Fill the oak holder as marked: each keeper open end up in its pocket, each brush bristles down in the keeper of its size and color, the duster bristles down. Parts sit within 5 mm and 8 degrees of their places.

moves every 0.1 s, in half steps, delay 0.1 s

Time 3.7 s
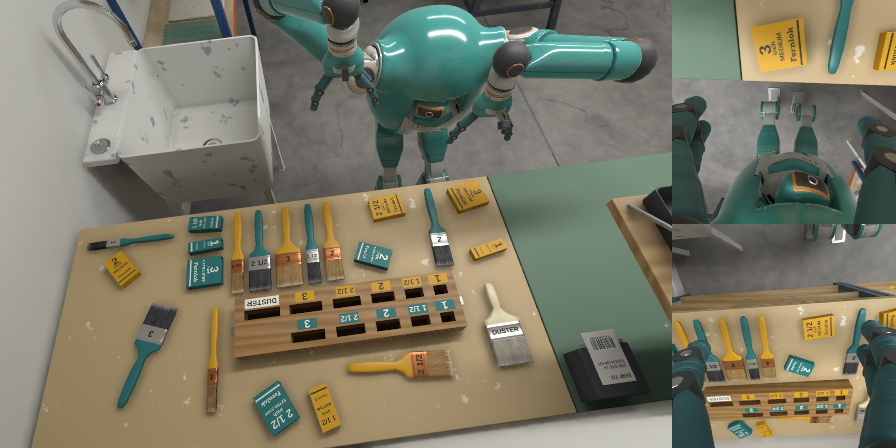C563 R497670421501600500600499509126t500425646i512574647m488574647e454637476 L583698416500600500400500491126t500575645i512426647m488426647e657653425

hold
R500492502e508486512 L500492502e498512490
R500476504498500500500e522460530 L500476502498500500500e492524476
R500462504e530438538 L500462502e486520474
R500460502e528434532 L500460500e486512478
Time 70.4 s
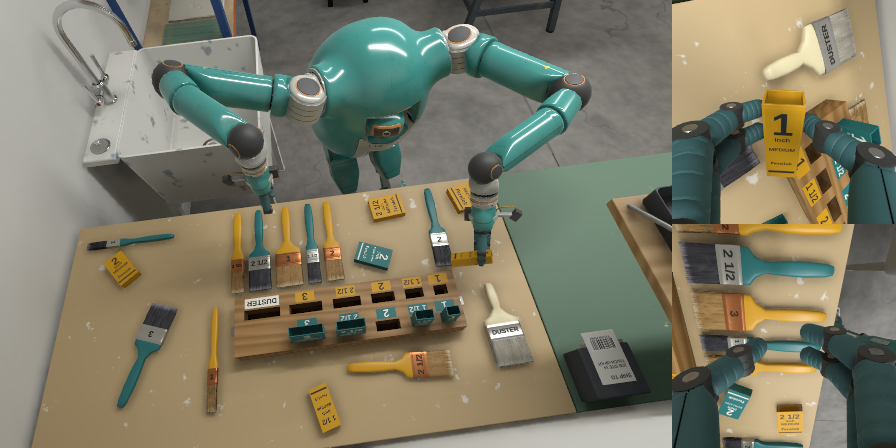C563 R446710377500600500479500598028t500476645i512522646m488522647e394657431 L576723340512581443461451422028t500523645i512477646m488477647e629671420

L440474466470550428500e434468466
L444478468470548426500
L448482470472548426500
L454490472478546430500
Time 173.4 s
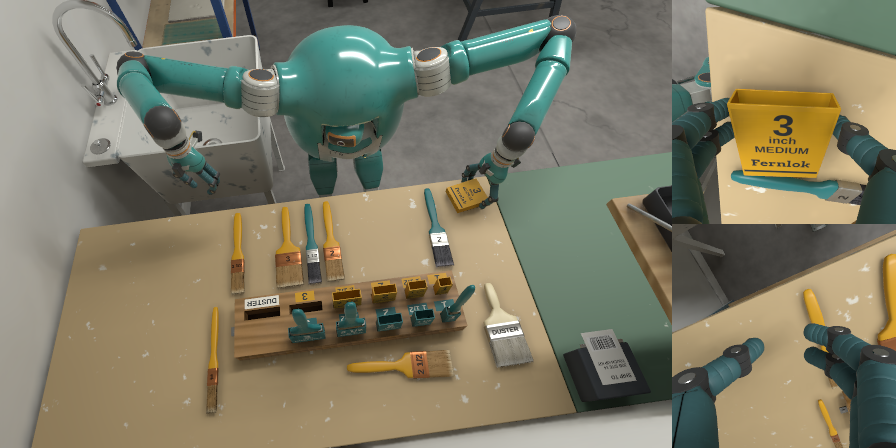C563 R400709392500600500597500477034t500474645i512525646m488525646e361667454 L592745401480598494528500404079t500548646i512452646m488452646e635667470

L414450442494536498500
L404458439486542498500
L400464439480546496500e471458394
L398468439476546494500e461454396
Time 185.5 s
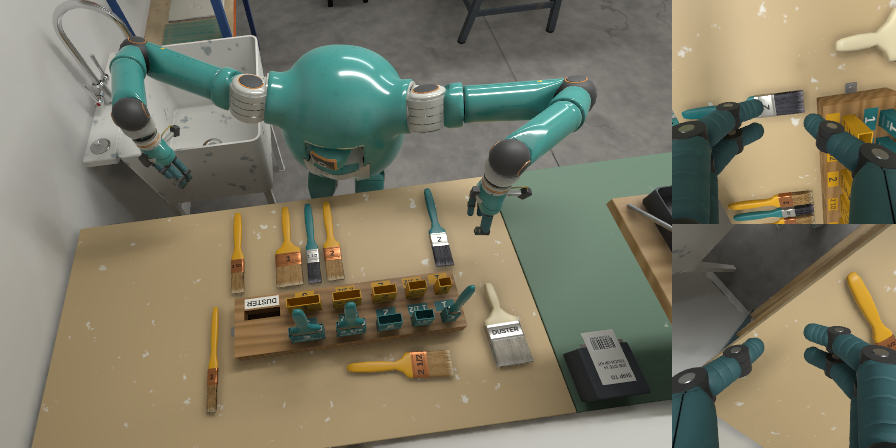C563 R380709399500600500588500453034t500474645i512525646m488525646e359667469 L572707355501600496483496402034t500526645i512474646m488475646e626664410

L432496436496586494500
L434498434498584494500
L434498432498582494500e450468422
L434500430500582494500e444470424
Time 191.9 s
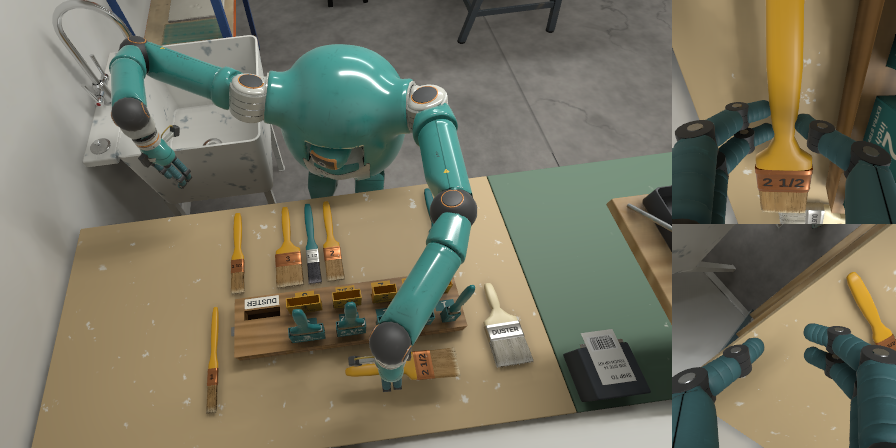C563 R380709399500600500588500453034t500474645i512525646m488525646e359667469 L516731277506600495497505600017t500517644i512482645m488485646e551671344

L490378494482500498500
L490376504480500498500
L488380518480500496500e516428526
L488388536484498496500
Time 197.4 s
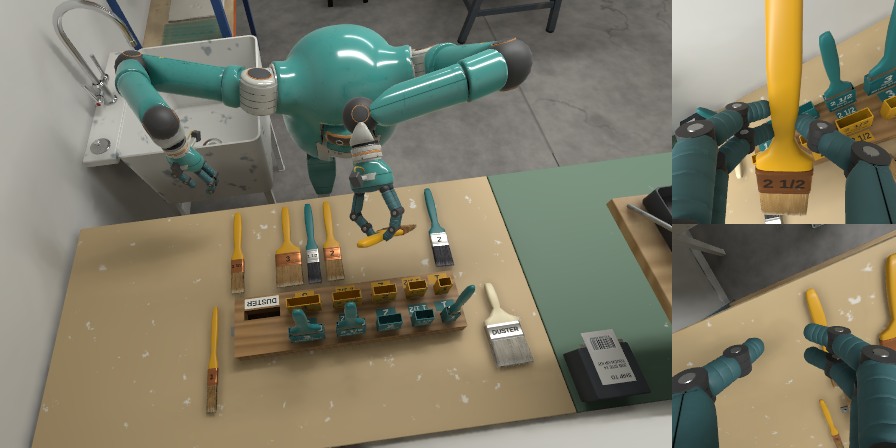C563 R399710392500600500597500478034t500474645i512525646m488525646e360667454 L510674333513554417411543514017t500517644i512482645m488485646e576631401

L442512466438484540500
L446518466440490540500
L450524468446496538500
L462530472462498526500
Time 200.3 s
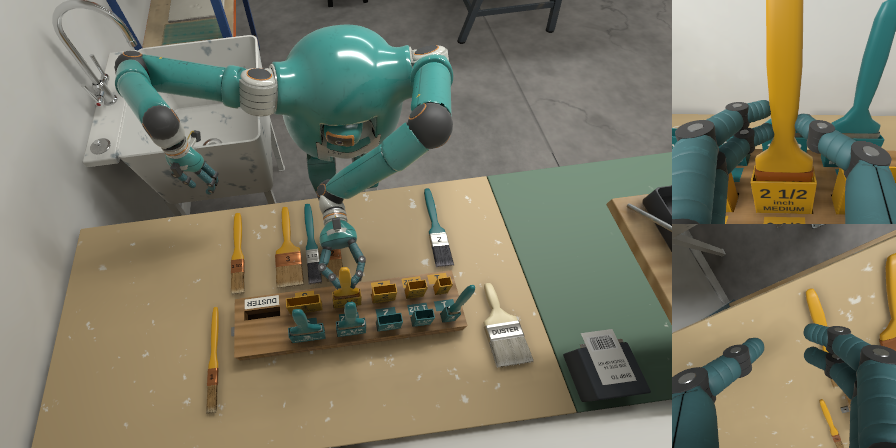C563 R399710392500600500597500478034t500474645i512525646m488525646e360667454 L493709321513507401401505488017t500517644i512482645m488485646e541655386

hold
hold
Lt500490497i500507498m500511496
Lt500499500i500501500m500501500
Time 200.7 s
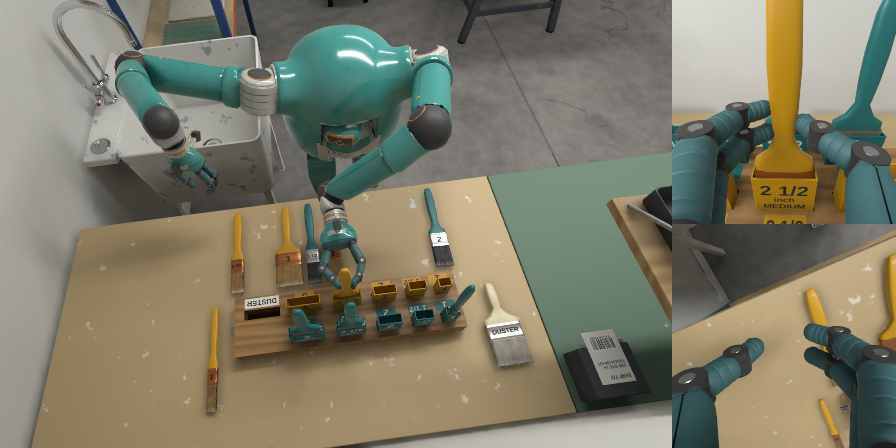C563 R399709392500600500597500478034t500474645i512525646m488525646e360667454 L493710321513507401401505488017t500517644i512482645m488485646e541656385

Lt500501500i500499500m500499500
Lt500502500i500497500m500497500
Lt500503500i500496500m500496500
Lt500505500i500494500m500491500
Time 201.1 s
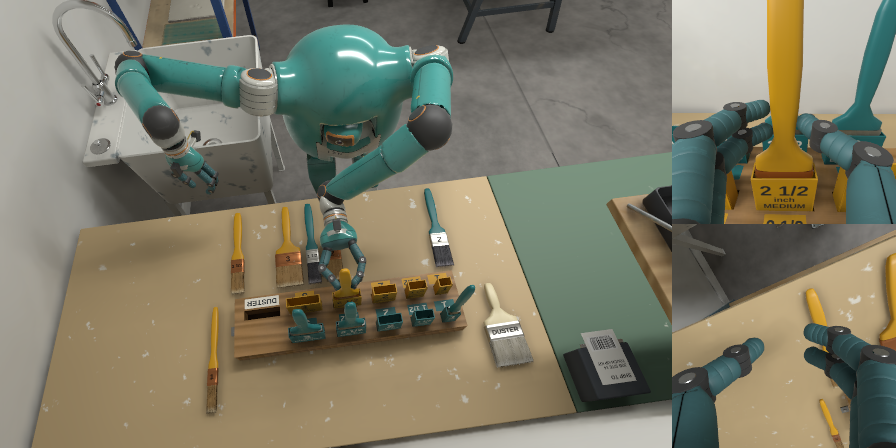C563 R399709392500600500597500478034t500474645i512525646m488525646e360667454 L493710321513507401401505488022t500520645i512479646m488483647e541656385

Lm500493500
Lt500503500i500498500
Li500500501
hold
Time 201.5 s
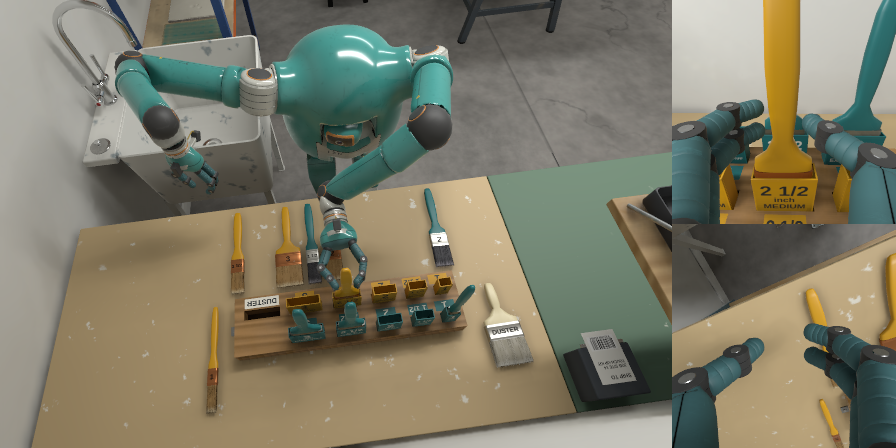C563 R399709392500600500597500478034t500474645i512525646m488525646e360667454 L493710321513507401401505488033t500525645i512475646m488475647e541656385

L498500510t500501500
L496496526e488490506
L494490542e478470516
L492486556e476468518
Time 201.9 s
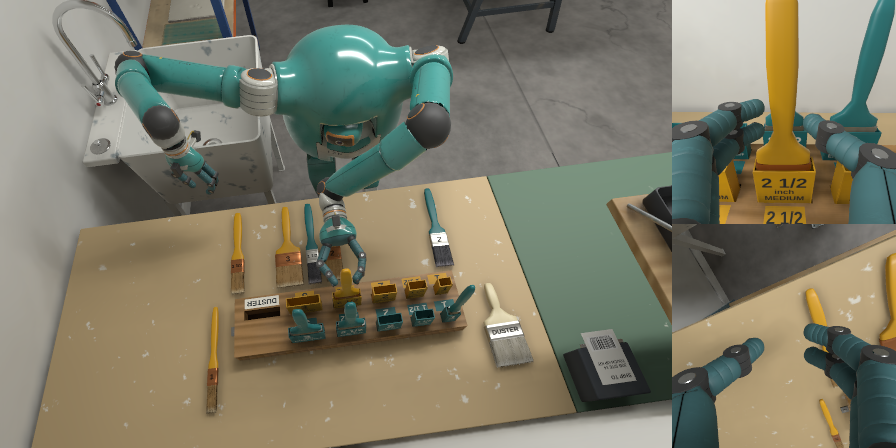C563 R399709392500600500597500478034t500474645i512525646m488525646e360667454 L493710324513507401401505488033t500526645i512475647m488475647e540655386

L492484558500504502500i500499500e492470514
L494484552504510502500e506470512
L494484542514522512500
L492486536530534530500
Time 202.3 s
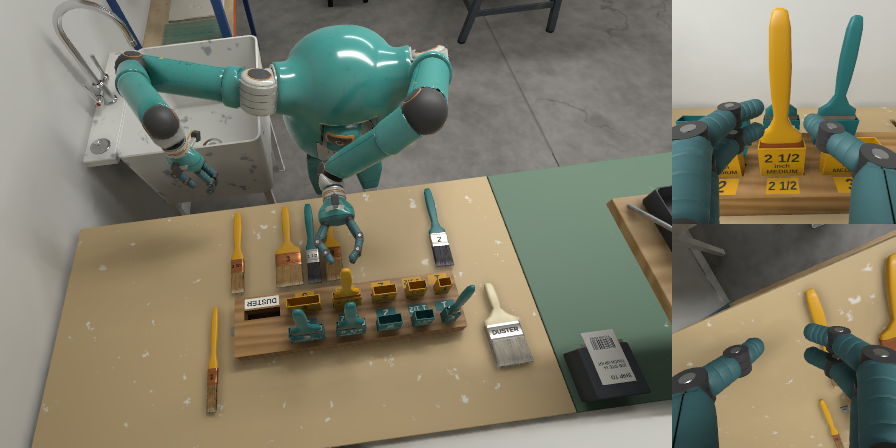C563 R399709392500600500597500478034t500474645i512525646m488525646e360667454 L491706337506510401400504494034t500526645i512475647m488475647e538648389

L492488530544536546500
L492492526556528556500e640480513
L490494522566516560500e628496517
L486496520572502560500e600504517
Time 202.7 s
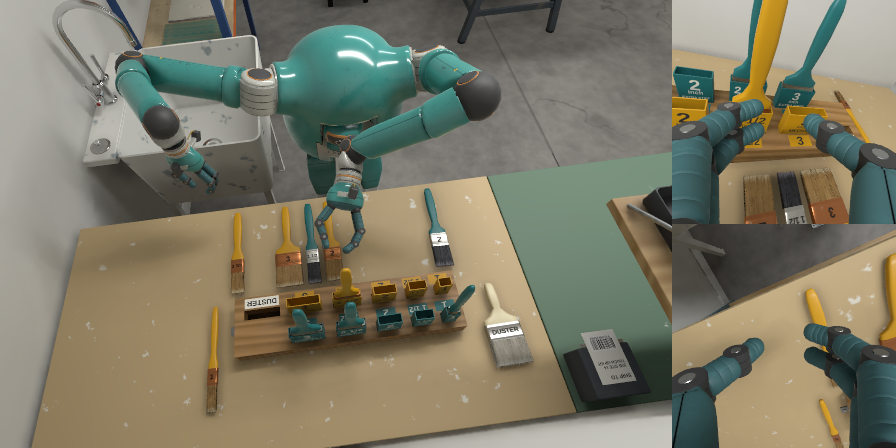C563 R399709392500600500597500478034t500474645i512525646m488525646e360667454 L489705343479536409404473511034t500526645i512474647m488475647e562641391

L484498520574488556500e564506514
L482500520572478546500e532504508
L480504522568468538500e506504500
L478506524566456530500e482500494
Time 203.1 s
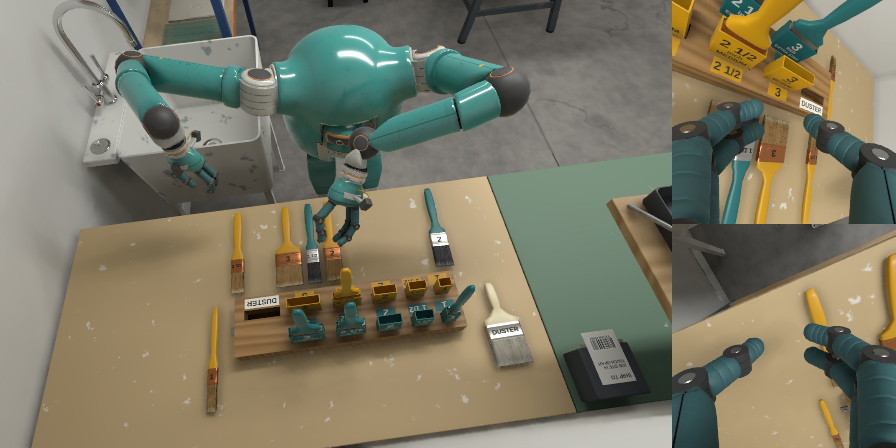C563 R399710392500600500597500478034t500474645i512525646m488525646e360667454 L484705349463569438427437474034t500526645i512474647m488475647e577642394

L476510526564444524500e462500488
L476512528560434518500e450500486
L476516530556424514500e440498488
L476518530550418512500e434498490
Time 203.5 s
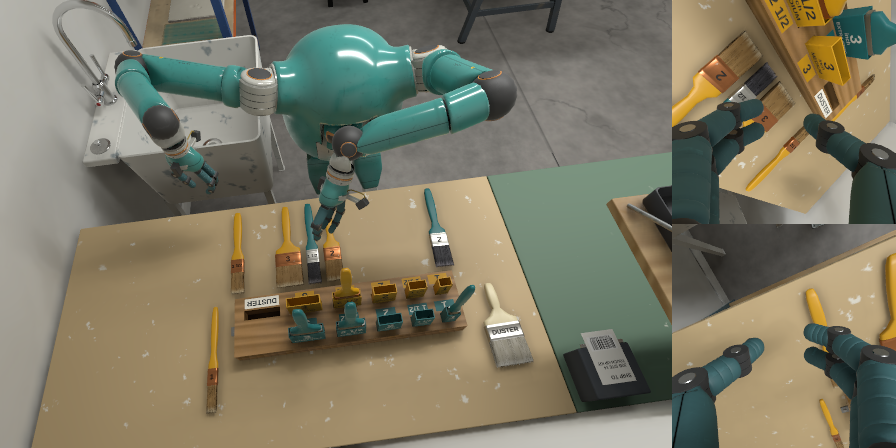C563 R399709392500600500597500478034t500474645i512525646m488525646e360667454 L480707355472587460462452421034t500526645i512474647m488475647e570642392

L476520528544414508500e434498494
L478520528538412504500e432496498
L480522526534408502500e436502498
L480520526530406502500e444500502
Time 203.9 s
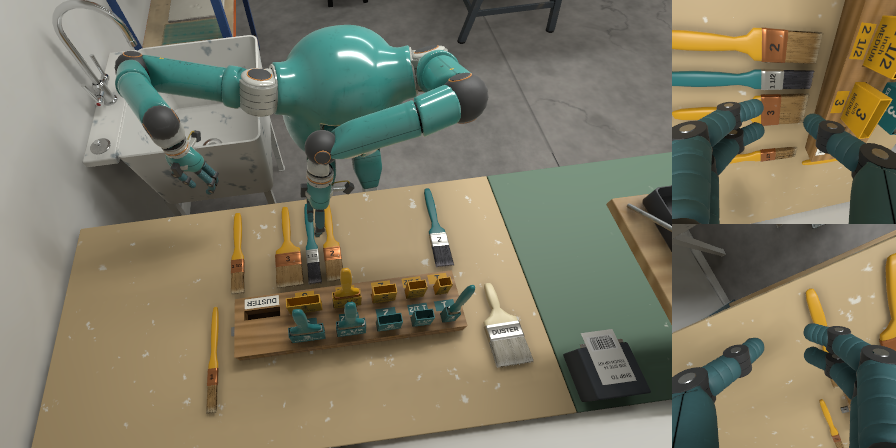C563 R399710392500600500597500478034t500474645i512525646m488525646e360667454 L475711361486596475516477404034t500526645i512474647m488475647e556642391

L482524524526406502500e448500504
L482526524522406502500
L482530526518406502500
L482536526514408502500
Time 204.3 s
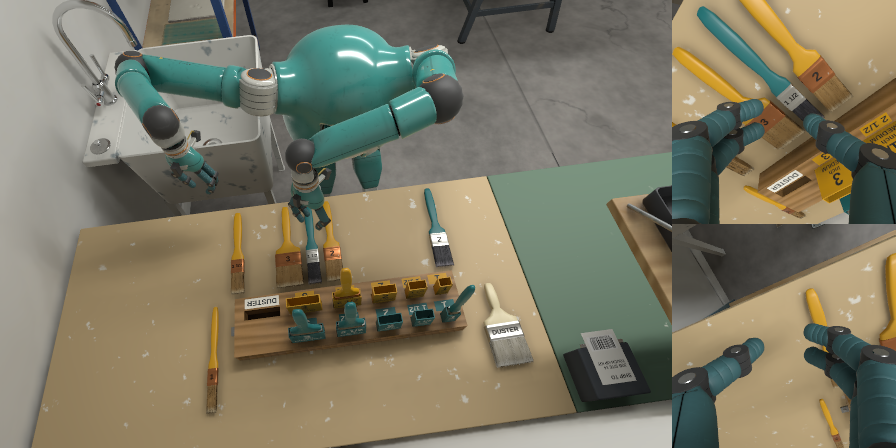C563 R399709392500600500597500478034t500474645i512525646m488525646e360667454 L471718368498600491581497442034t500526645i512474647m488475647e544642391

L482540524508416502500
L484544522502432502500
L486546524500444502500e456476526
L490548518500460502500e444464540
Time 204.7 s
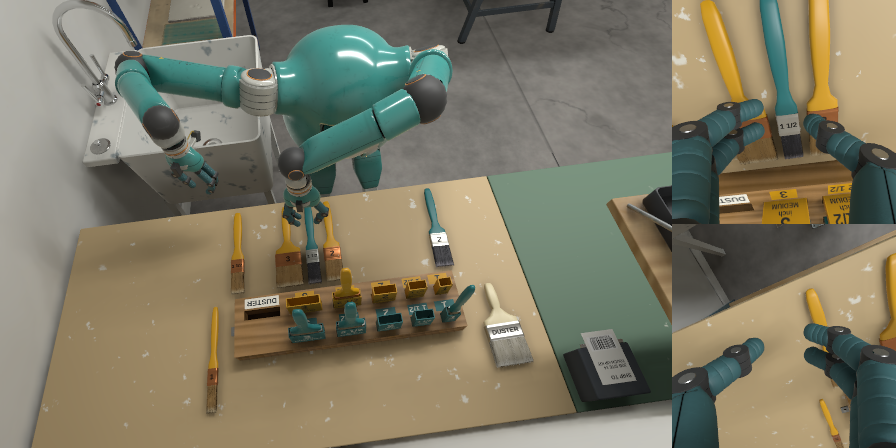C563 R399709392500600500597500478034t500474645i512525646m488525646e360667454 L468727373500600496600500495034t500526645i512474647m488475647e537643392

L494544510498478500500e448474536
L498532504498492500500e470492518
Le490496506
hold
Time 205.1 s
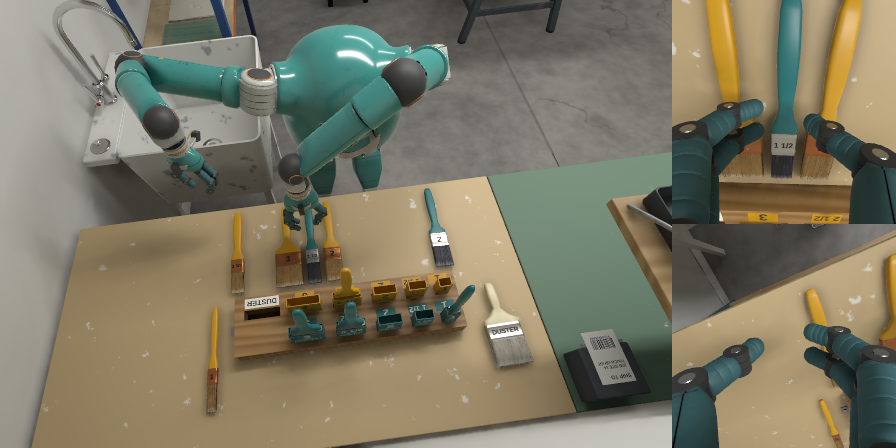C563 R399710392500600500597500478034t500474645i512525646m488525646e360667454 L466735375501600495599500511034t500526645i512474647m488475647e527638399

hold
L502512500
L502524502e492506500
L504540504e484510502
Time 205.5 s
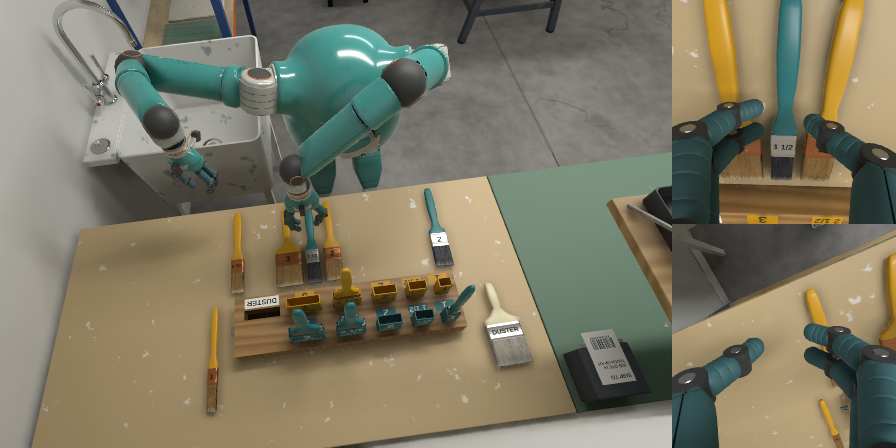C563 R399710392500600500597500478034t500474645i512525646m488525646e360667454 L467736375501600495599500511034t500526645i512474647m488475647e526638399

L502548504e478514502
L502548504e480518498
L500540502t500498501i500503500m500502500e484516498
L500534500t500497499i500503499m500503499e488514498
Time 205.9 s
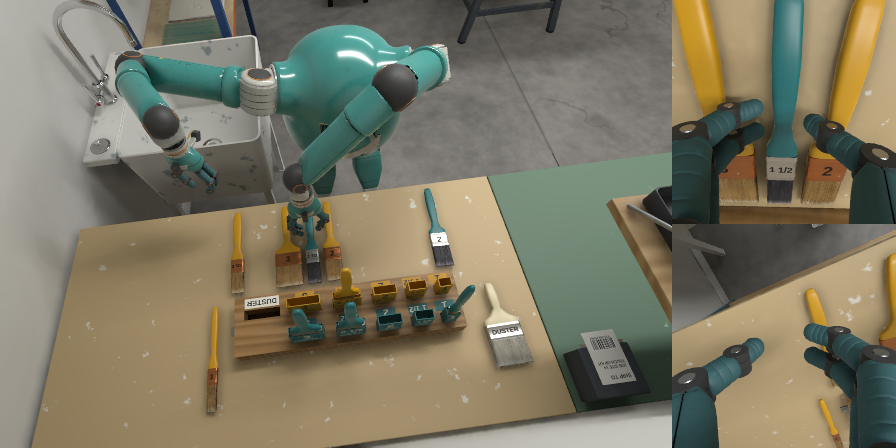C563 R399709392500600500597500478034t500474645i512525646m488525646e360667454 L467746376501600495599500510034t500526645i512474647m488475647e522641399

L500522500t500498500i500503500m500502500e492510498
L500510500i500501500e496504500
L500504500
hold
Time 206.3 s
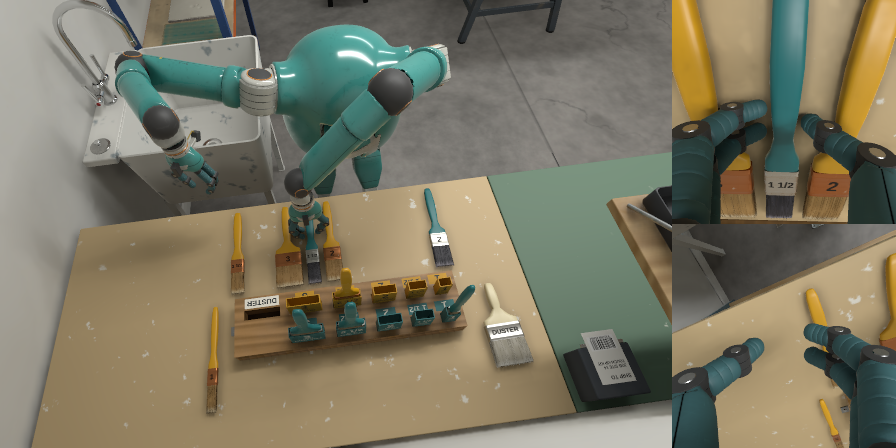C563 R399710392500600500597500478034t500474645i512525646m488525646e360667454 L467750376500600495599500511029t500524645i512477646m488477647e520643398

Lt500496500i500503501m500505500
Lt500495500i500504501
Lt500495500m500506500
Lt500495500i500505500m500506500
Lt500495500i500506500m500506500
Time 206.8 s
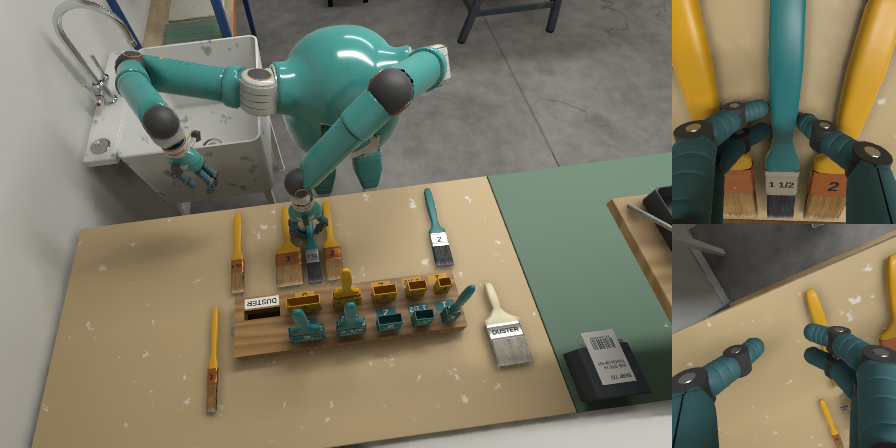C563 R399709392500600500597500478034t500474645i512525646m488525646e360667454 L467750376500600495599501511023t500520645i512479647m488481647e520643398

Lt500501500m500500499
Lt500495498i500504499m500505498
Lt500486494i500510496m500512495
Lt500477489i500516493m500518493
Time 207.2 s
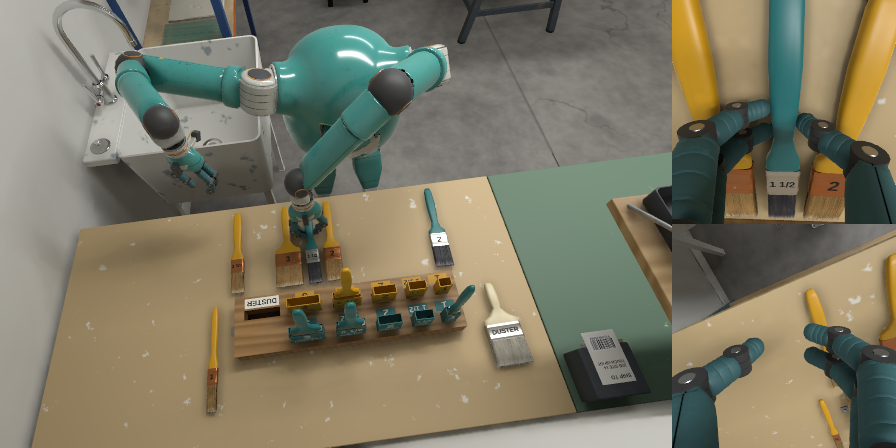C563 R399709392500600500597500478034t500474645i512525646m488525646e360667454 L467750376500600495599501511020t500519646i512480647m488483647e521643398

Lt500476489i500518493m500519492
hold
Lt500478490
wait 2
L506480498500504500500
L514456494500512500500
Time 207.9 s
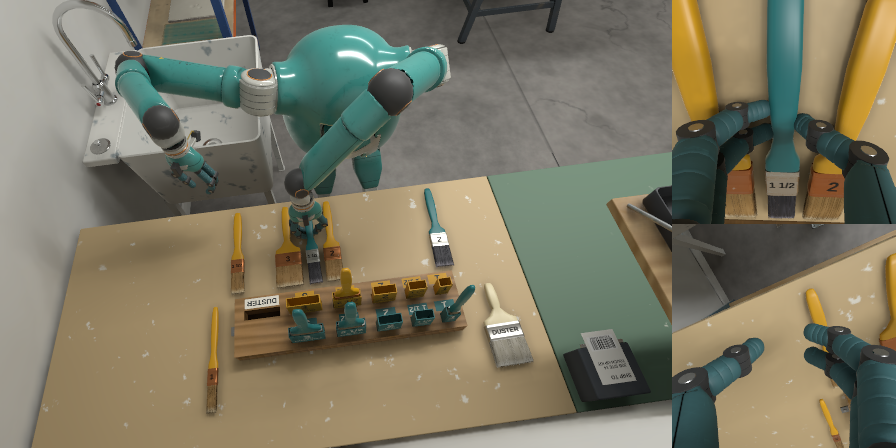C563 R399709392500600500597500478034t500474645i512525646m488525646e360667454 L467750376500600495599500511017t500517645i512481646m488484646e520643398

L530432484496532498500
L546420478494554496500
L554420472494572496500
L560428468494582496500
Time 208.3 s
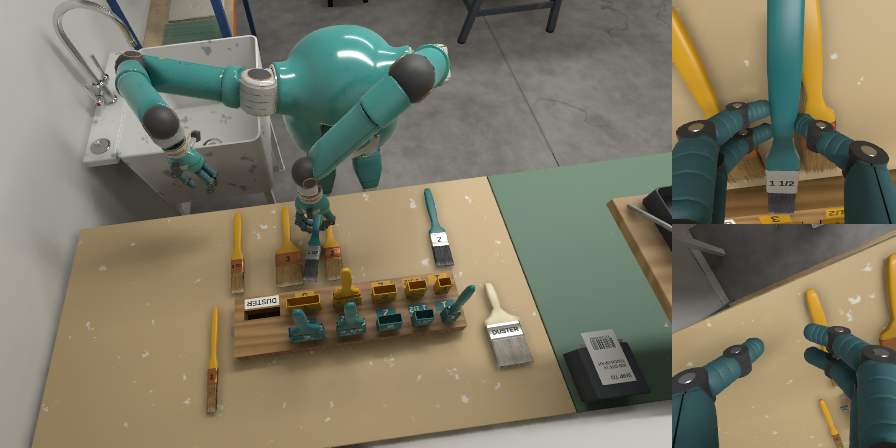C563 R399709392500600500597500478034t500474645i512525646m488525646e360667454 L475735372500600492598499480017t500517645i512482646m488484646e530635399

L560438468492586494500
L558444468488590494500
L556448468480592496500
L556450468472590498500
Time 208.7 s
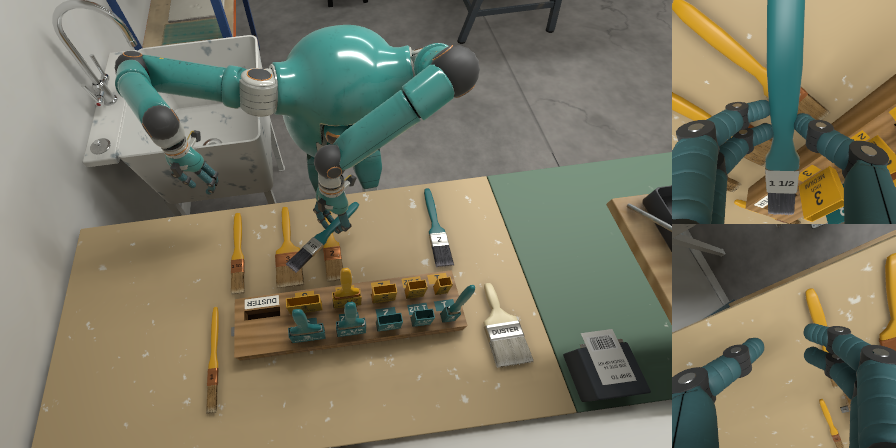C563 R399709392500600500597500478034t500474645i512525646m488525646e360667454 L487721365495599485565492425017t500517645i512482646m488484646e550631398

L556452468464588500500
L556454468458586502500e624514517
L558456466452584506500
L560458464450580508500
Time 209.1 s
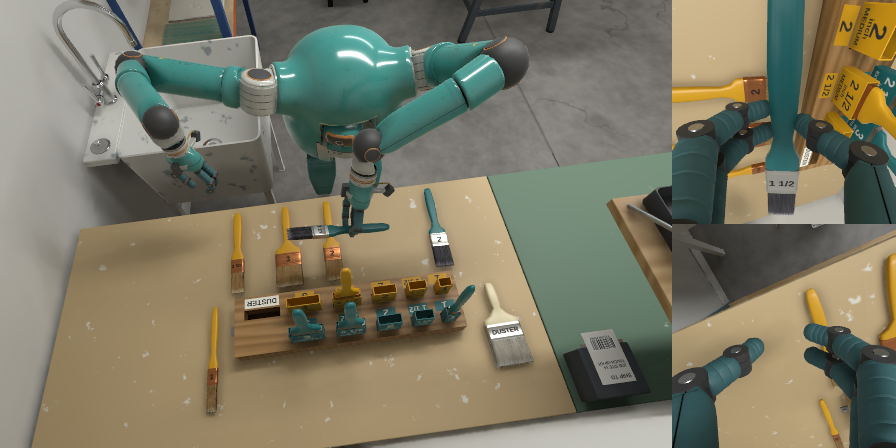C563 R399710392501600500597500478034t500474645i512525646m488525646e360667454 L499710357478591466507466406017t500517645i512482646m488484646e574631401

L558458462446576506500
L556460462444568506500
L556462462442562508500e600550551
L554464462440554508500e584548552
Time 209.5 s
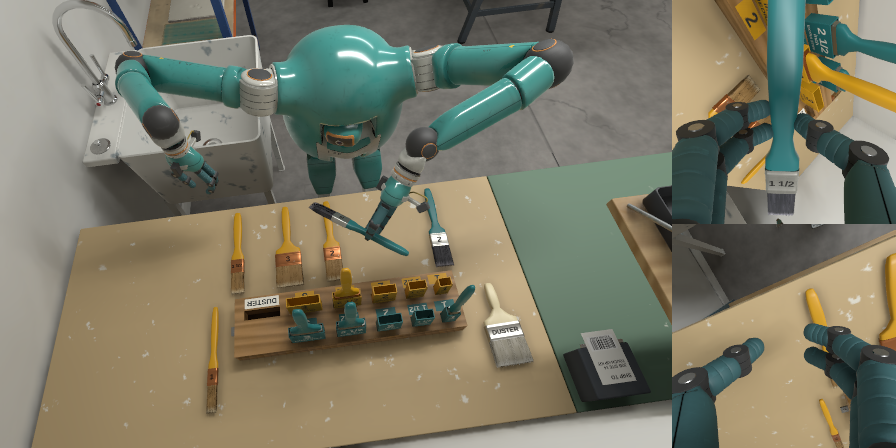C563 R399709392500600500597500478034t500474645i512525646m488525646e360667454 L511701348450572451465432436016t500517645i512482646m488484646e601640410

L550468462440544506500
L544472464442536504500
L544470462440526504500e544554526
L542472464438520504500e536548522
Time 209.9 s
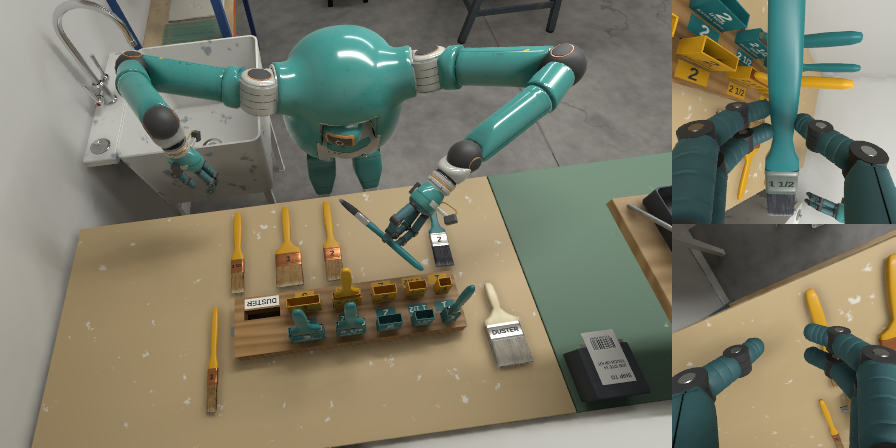C563 R399709392500600500597500478034t500474645i512525646m488525646e360667454 L521693340431545444456412484016t500517645i512482646m488484646e616650419

L528480474450514504500e510504512
L518484482466504502500e488460506
L514488484474498500500e482462502
L514488484476496500500e490480500
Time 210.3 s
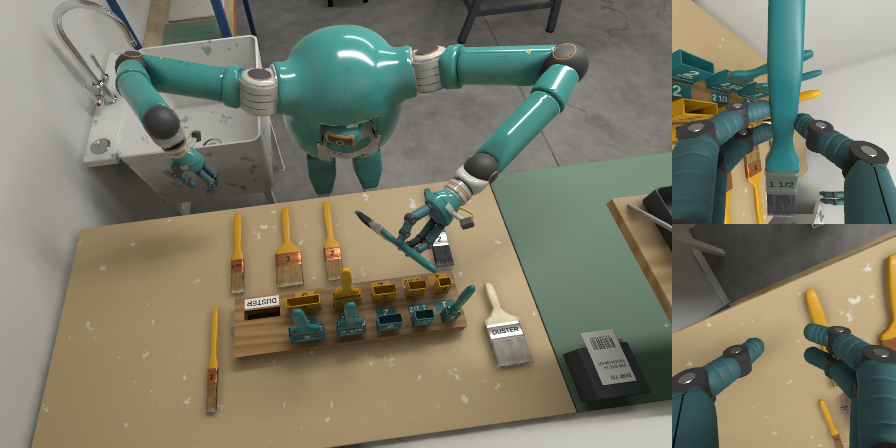C563 R399709392500600500597500478034t500474645i512525646m488525646e360667454 L526688334426523437458411517016t500517645i512482646m488484646e619652423

L514494486478498500500
L514492488478498500500
L514492486472496496500
L518482476458488490500
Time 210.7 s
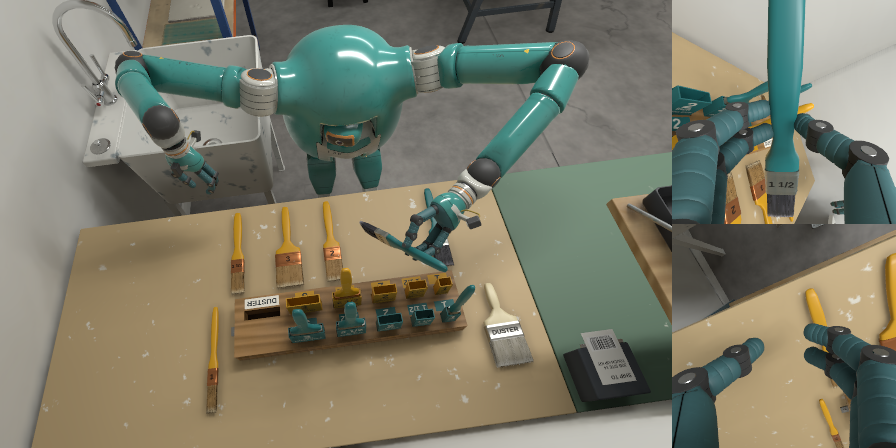C563 R399709392500600500597500478034t500474645i512525646m488525646e360667454 L530686331427512433457416532016t500517645i512482646m488484646e618650422

L522478466448476482500e490498484
L522478464450468470500e488498482
L522480466458462460500e482490482
L516482468468458454500e472476480
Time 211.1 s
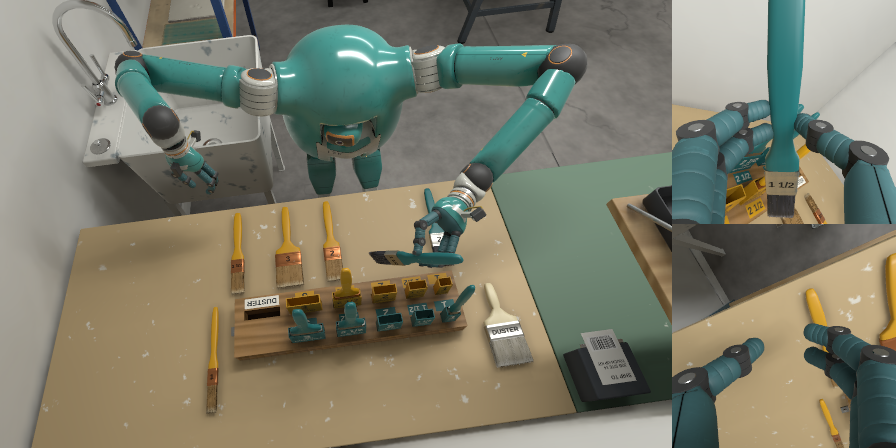C563 R399709392500600500597500478034t500474645i512525646m488525646e360667454 L535681324442497419436439548016t500517645i512482646m488484646e616650419

L512484468478454448500e458468472
L510486466484448444500e446466462
L506490464492442444500e432470450
L502502464500440448500e410468441
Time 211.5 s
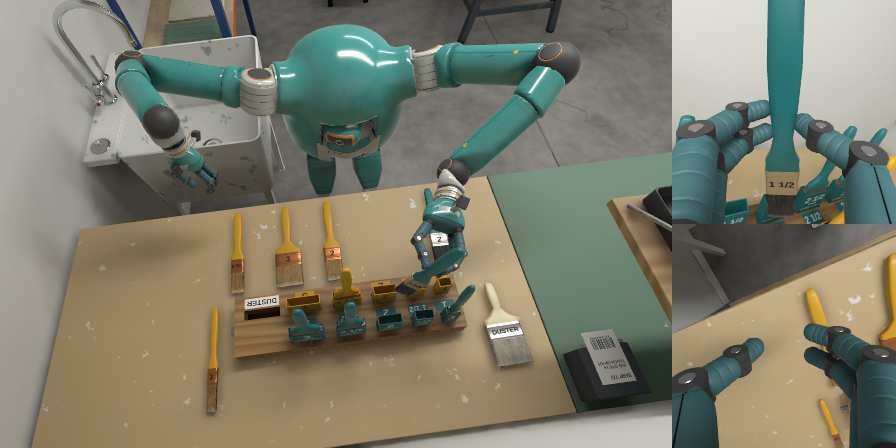C563 R399709392500600500597500478034t500474645i512525646m488525646e360667454 L538678316474499403406477526016t500517645i512482646m488484646e608643413

L496508468504446458500e396466443
L494516474506460474500
L496522480504476490500
L500512490502488498500
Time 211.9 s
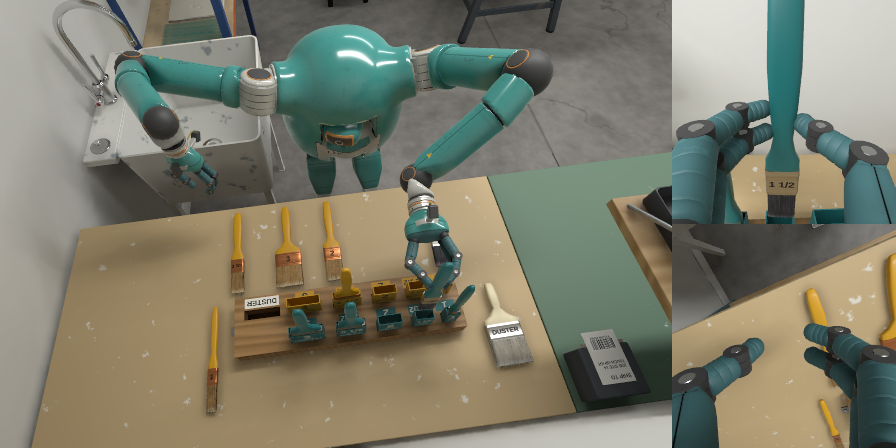C563 R398710392500600500597500478034t500474645i512525646m488525646e360667454 L538681310509505400400503491016t500517645i512482646m488484646e589638402

hold
hold
hold
hold
L500506492502502500500
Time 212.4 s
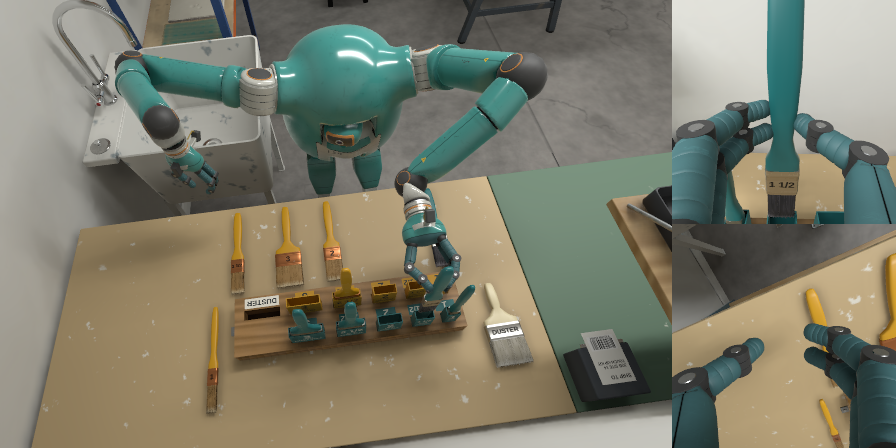C563 R399709392500600500597500478034t500474645i512525646m488525646e360667454 L539682309512505401401503488016t500517645i512482646m488484646e585638400

L500512488504504500500
L500518492
L500518496
L500522500
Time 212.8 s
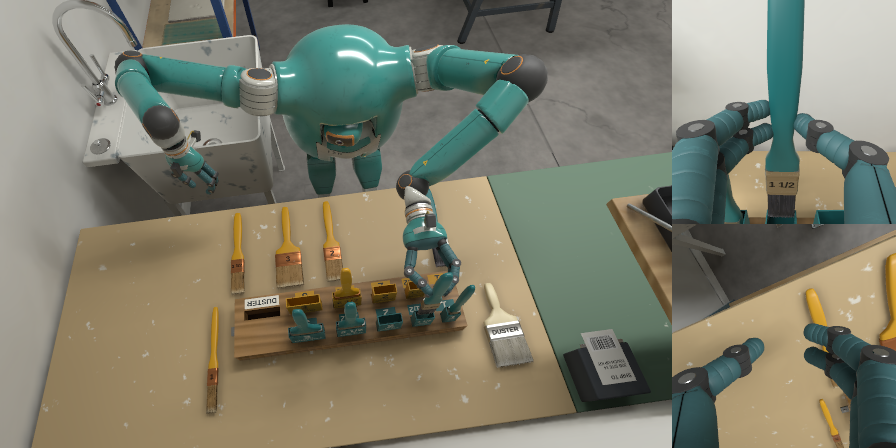C563 R399709392500600500597500478034t500474645i512525646m488525646e360667454 L538684308510507401401503490016t500517645i512482646m488484646e586639399

L500526500
L500532500
L500540500
L500546500
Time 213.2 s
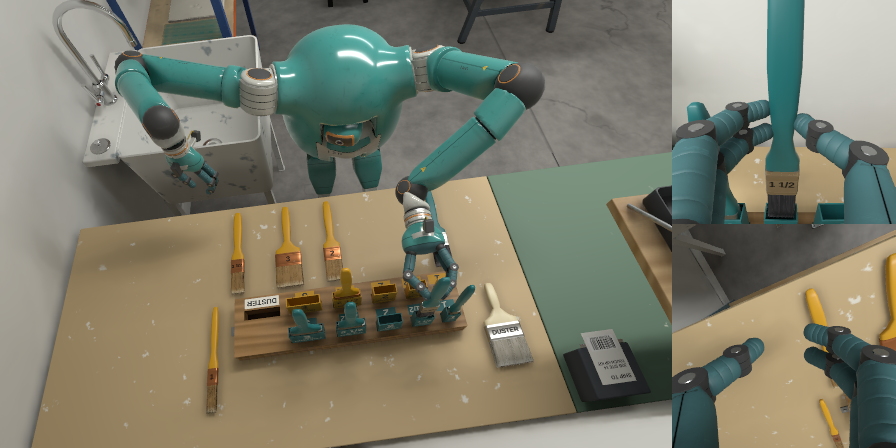C563 R399709392500600500597500478034t500474645i512525646m488525646e360667454 L538690307510507401401503490016t500517645i512482646m488484646e585643397

L500546500
L500544502
L500538502
L500534500
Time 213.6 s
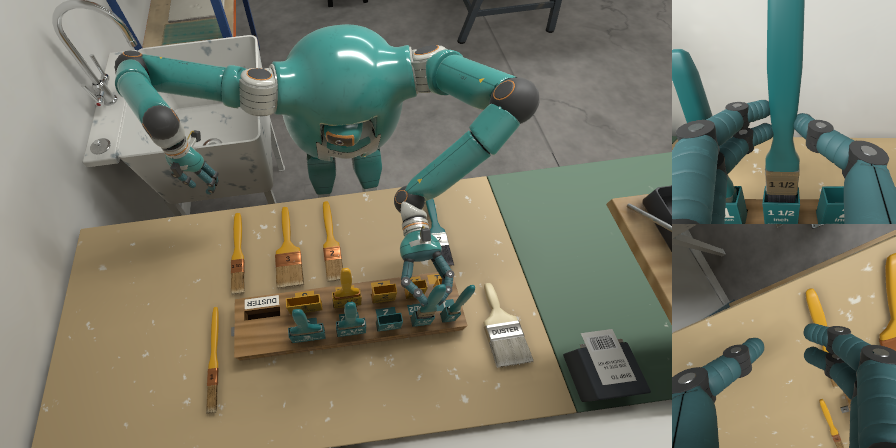C563 R399709392500600500597500478034t500474645i512525646m488525646e360667454 L539700307510507401401503490016t500517645i512482646m488484646e584649393

L500532500
L500528500
L500522500
L500518500
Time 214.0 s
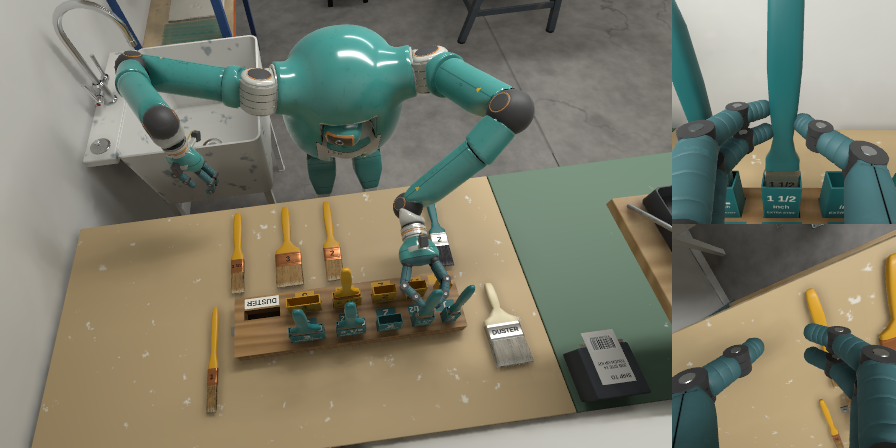C563 R399709392500600500597500478034t500474645i512525646m488525646e360667454 L538707307510507401401503490016t500517645i512482646m488484646e583653390

L500514500
L500508500
hold
hold
